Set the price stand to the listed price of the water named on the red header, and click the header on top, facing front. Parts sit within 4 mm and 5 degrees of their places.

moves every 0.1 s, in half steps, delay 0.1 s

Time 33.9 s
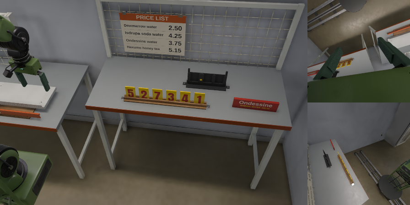C547 R364706465500600499404500529104e342553395

hold
B500497499
B500489495
B500479491
B500468486
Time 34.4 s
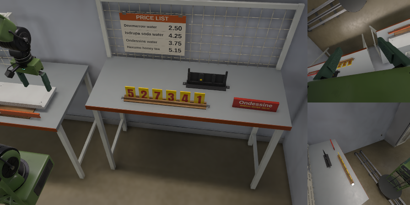C547 R367706464500600499405500530104e344553395

B500459482
B501451479
B503445477
B504441474
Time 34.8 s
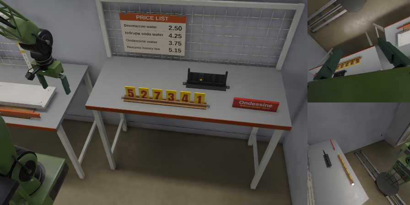C547 R392706459500600500406500535104e362553391

B504439473
B505438473
B507439473
B509443474
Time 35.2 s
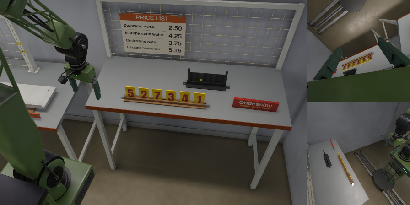C547 R426706451500600500410500543104e390553386

B509448477
B508454480
B507461483
B506471487
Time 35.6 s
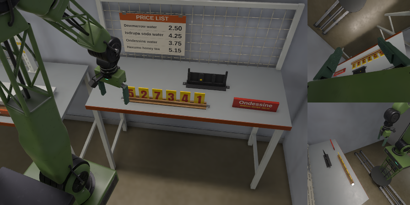C547 R454706444500600500413500549104e415553382

B505481491
B502491496
hold
hold
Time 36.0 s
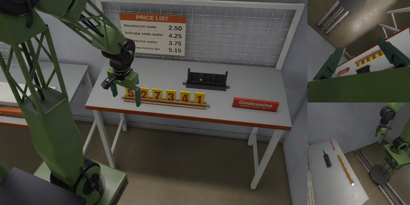C547 R464706442500600500414500551104e426553380

hold
hold
hold
hold
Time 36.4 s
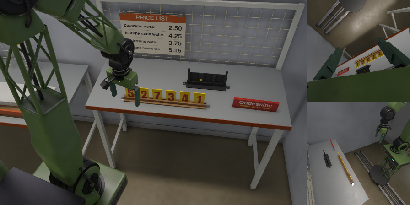C547 R463706442500600499414500551104e425553380

R497510522500498500500
R495520546500496500500
R493530574500488500500
R490538585500478500500
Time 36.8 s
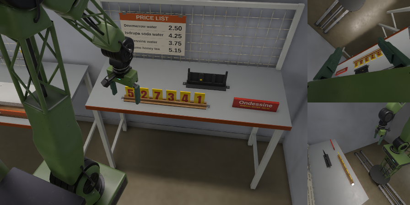C547 R463709449500600499413500548104e428553385

R489538587500470500500
R490536581502466500500
R492532570502464500500
R493530564502462500500
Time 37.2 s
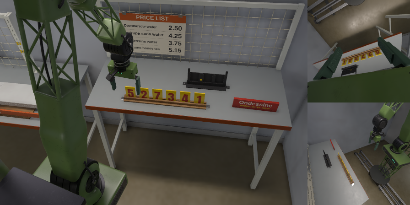C547 R460717467500600499404500527104e435557406

R493530564500462500500
R493530562500462500500
R493532564502462500500
R493532564502464502500
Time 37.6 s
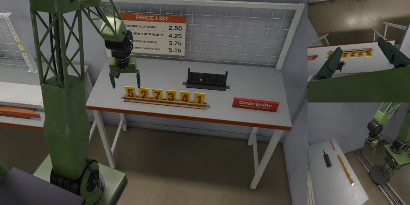C547 R459723481500600499400500498104e438561422

R493532562500464502500
R493532562500464500500
R493534562502464500500
R493534560502464500500
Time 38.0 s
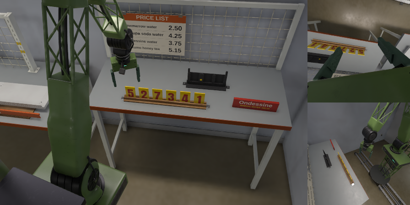C547 R457731495500600499404500470104e440567437

R493536560502462500500
R491538559500462500500
R493538560500464500500
R494538558502464500500
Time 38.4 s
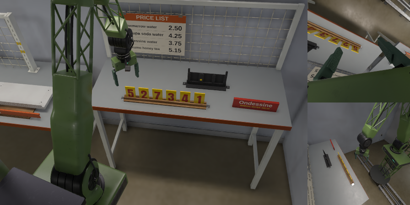C547 R456739508500600499417499444104e441574451

R494540556502464500500
R494540556502464500500
R494542556500464500500
R494544556500462500500
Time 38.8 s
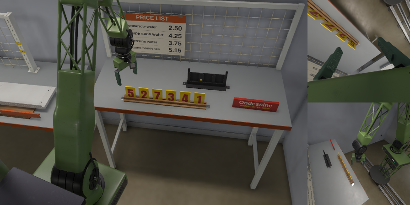C547 R454748521500600500436499424104e442582465

R492546553502462500500
R493550551502464500500
R495554550500464498500
R495562552500464500500
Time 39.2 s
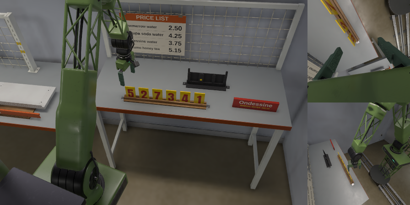C547 R453758532500600500460499408104e442592478

R495576552502468500500
R495588548502474500500
R495584534500484500500
R497570520
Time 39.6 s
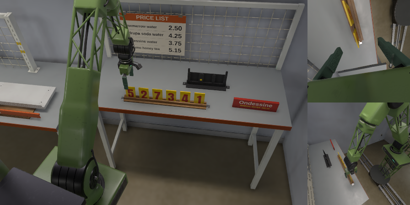C547 R452776543500600499481499402104e443606493

R499546506502498500500
R500526502
R500510498
hold
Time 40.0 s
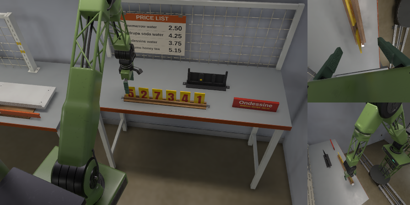C547 R452785545500600500483500401104e444614501

hold
R500516500500500500460
R500534498500500500460
R500544498500500500460
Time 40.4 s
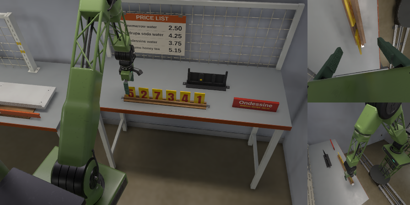C547 R452787544500600500483500401098e444616502

R500542498500500500460
R500530500500500500460
R500518500500500500460
R500506498500500500460
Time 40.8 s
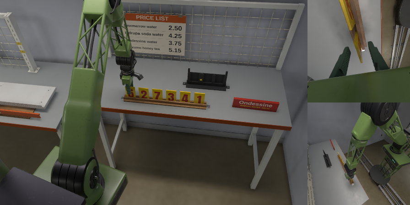C547 R452795544500600500483500401043e445622507

R500502500500500500465
hold
R500500500
hold
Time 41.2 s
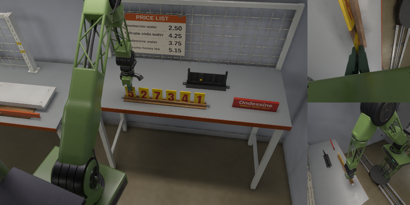C547 R452795544500600500483500401004e445623507

R500498500
R500486500
R500472500
R500446500
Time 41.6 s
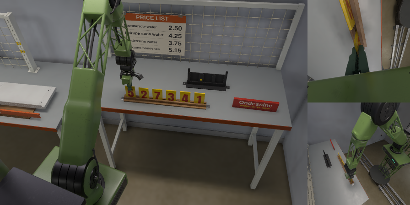C547 R452792544500600500483500401004e445620506

R504420501
R510402499
R518398503
R531400507
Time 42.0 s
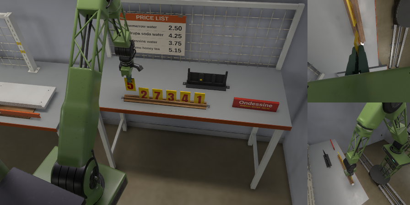C547 R453775544500600500483500401004e444610497

R547408509
R571428512
R591452515
R601476517
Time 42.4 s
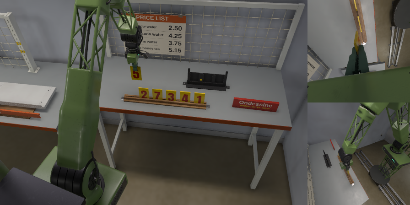C547 R466757546500600500483500401004e448599485

R605494517
R606502519
R608502520
R607500515
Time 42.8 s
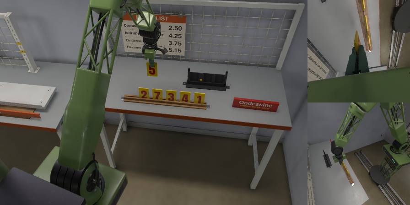C547 R489756550499600500483499401004e462601483

R607500515
R607500517
R607500517
R607502517
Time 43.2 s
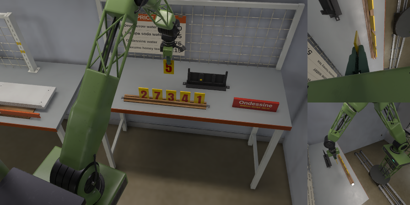C547 R513756554499600500483500401004e476607484

R607500517
R607500517
R606500519
R607502517
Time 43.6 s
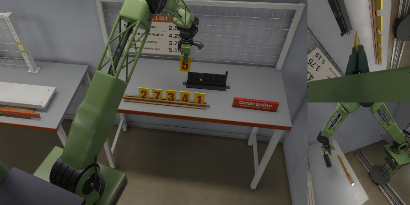C547 R539756558499600500483499401004e492617484

R609500518
R607500517
R607500517
R607502517
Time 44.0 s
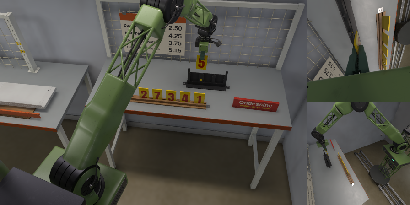C547 R560755562499600500483500401004e502625485

R605504517
R599512516
R587518515
R557522510
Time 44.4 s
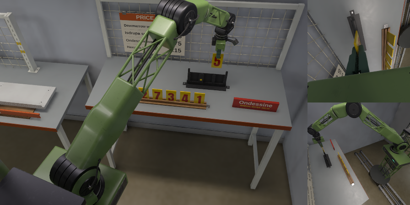C547 R582757565499600500483500401004e515639486

R525524506
R506520501
R502516500
R500508500
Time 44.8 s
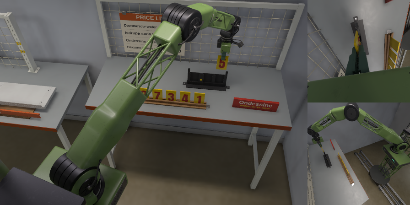C547 R588762566500600500483500401004e521647488

hold
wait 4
R498500500
hold
hold
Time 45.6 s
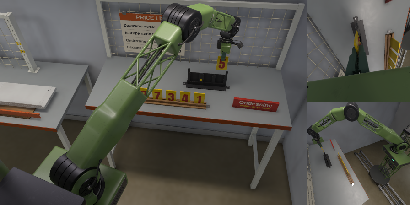C547 R588763566500600500483500401004e521648488

hold
R498508502
R498518502
R498528502
R500532500
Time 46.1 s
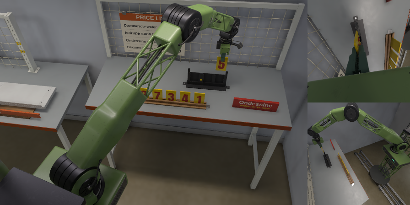C547 R587764566500600500483500401004e521648488

R502532500
R502528500
R500522500
R500518500
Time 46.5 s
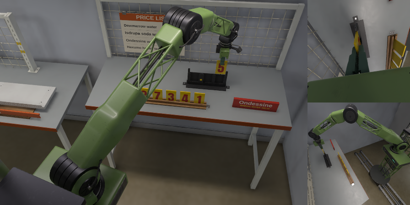C547 R588771566500600500483500401004e522652490

R500522500
R500528500
R500530500
R500530500
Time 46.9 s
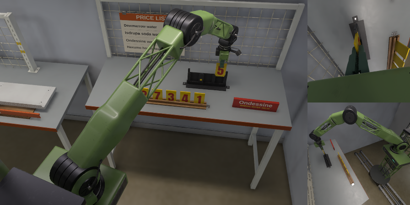C547 R587776566500600500483500401004e523655490

R500530500
R500530500
R500530500
R500530500
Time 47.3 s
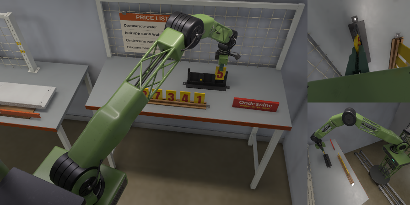C547 R587783566500600500483500401004e524659492

R500528500
R500524500
R500516500
R500508500
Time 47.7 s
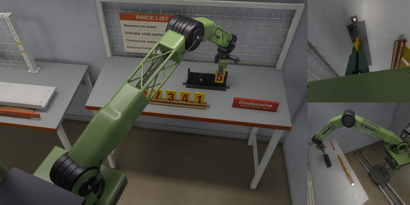C547 R587789566500600500483500401004e525663493

hold
R500502500
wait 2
R500500500500500500540
R500498500500500500540
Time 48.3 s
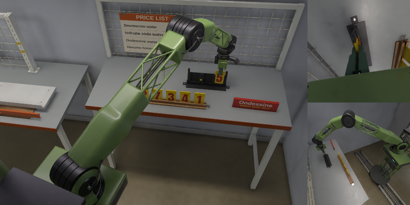C547 R587790566500600500483500401005e525663493

R500496500500500500540
R500492500500500500540
R500476500500500500540
R494460497500500500540
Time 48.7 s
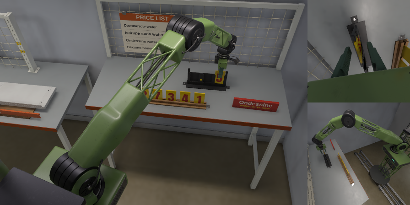C547 R587789566500600500483500401052e525663493

R473450488500500500540
R447452476500500500531
R424460469
R409474461
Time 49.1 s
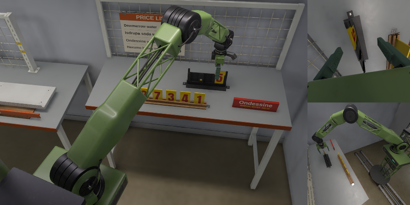C547 R579778563500600500483500401104e520651490

R405486458
R405490458
R403494458
R401498457
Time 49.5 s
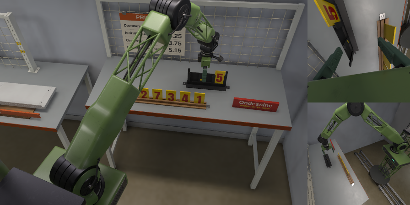C547 R559775554500600501483501401104e509634487

R403500458
R403500460
R403504458
R403508458
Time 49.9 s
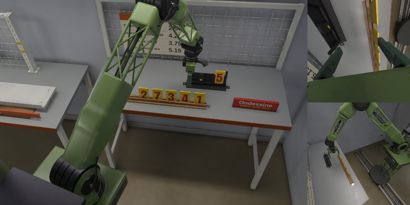C547 R537775545500600501483501401104e498622485

R405514458
R408520463
R428528469
R453534479
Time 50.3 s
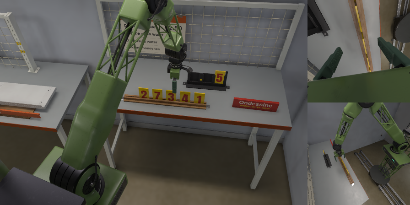C547 R517779536500600500483500401104e488616485

R477530489
R492520497
R498510500
hold
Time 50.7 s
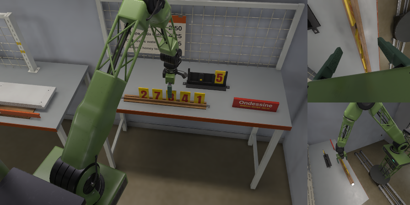C547 R512785534500600500483500401104e487618488

hold
hold
R502516500500500500460
R502534500500500500460
R502544502500500500460
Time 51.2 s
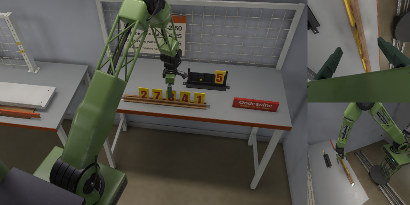C547 R512786534500600500483500401100e487619489

R500540502500500500460
R500530500500500500460
R500518500500500500460
R500506500500500498460
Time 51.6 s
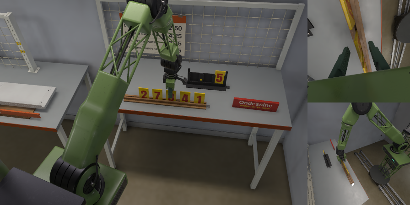C547 R512795534500600500483500401045e490625493

R500500500500500498469
R500500500500500500500
hold
hold
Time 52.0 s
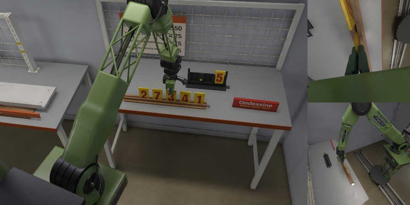C547 R512795534500600500483500401004e489626494

R498498500
R500488500
R500472500
R500446500
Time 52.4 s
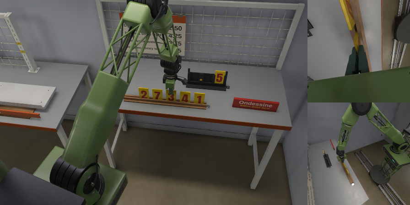C547 R512794534500600500483500401004e489625493

R502422502
R507406507
R516400516
R528404528
